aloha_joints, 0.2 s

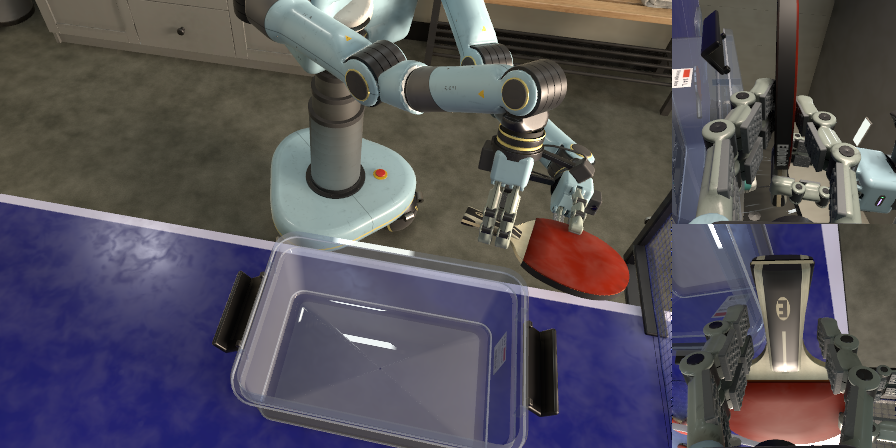R joints 96 -9 37 -14 -109 150, 747 -192 183, 23 -19 -95, -50 82 -28, 50. L joints 68 -14 38 100 -42 -6, 811 -85 163, 59 -76 27, -11 26 96, 14. Torso joints 221. Camera 1049 -696 885, -51 34 -79, 55 84 1
[1.183, -0.250, 0.660, 1.750, -0.727, -0.104, 0.13, 1.675, -0.151, 0.649, -0.250, -1.908, 2.617, 0.48, 0.221]

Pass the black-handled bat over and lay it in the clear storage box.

[1.182, -0.250, 0.661, 1.755, -0.727, -0.107, 0.01, 1.676, -0.152, 0.648, -0.250, -1.908, 2.617, 0.09, 0.221]
